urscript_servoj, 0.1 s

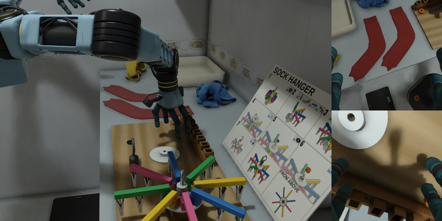R joints 102 61 -123 104 -95 64 130, 473 -307 869, 9 -3 -100, -6 100 -3, 88, tips 19 -52 131, 19 53 131, -19 53 132, -19 -54 131. L joints 63 69 -17 138 -81 91 -69, 387 183 1204, 54 -41 -73, -67 -73 -9, 112, tips 19 66 131, 19 -66 131, -19 -66 131, -19 66 131. Torso joints 705. Base. Camera -55 -1053 1339, 51 75 -41, 83 -56 0
servoj([1.7800, 1.0671, -2.1498, 1.8183, -1.6535, 1.1147, 2.2651]) # right
rq_move(53) # right
set_thumb([0.019, -0.052, 0.131]) # right
set_index([0.019, 0.053, 0.131]) # right
set_middle([-0.019, 0.053, 0.132]) # right
set_ring([-0.019, -0.054, 0.131]) # right
servoj([1.0914, 1.2090, -0.2911, 2.4103, -1.4219, 1.5818, -1.2078]) # left
rq_move(0) # left
set_thumb([0.019, 0.066, 0.131]) # left
set_index([0.019, -0.066, 0.131]) # left
set_middle([-0.019, -0.066, 0.131]) # left
set_ring([-0.019, 0.066, 0.131]) # left
set_torso([0.705])
set_base([0.000, 0.000, 0.0000])

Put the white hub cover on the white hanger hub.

servoj([1.7749, 1.2848, -2.1610, 1.9756, -1.7787, 1.1141, 1.8758]) # right
rq_move(98) # right
set_thumb([0.019, -0.041, 0.125]) # right
set_index([0.019, 0.042, 0.126]) # right
set_middle([-0.019, 0.042, 0.129]) # right
set_ring([-0.019, -0.042, 0.128]) # right
servoj([1.0928, 1.2076, -0.2933, 2.4093, -1.4239, 1.5830, -1.2077]) # left
set_base([0.000, 0.000, -0.0002])
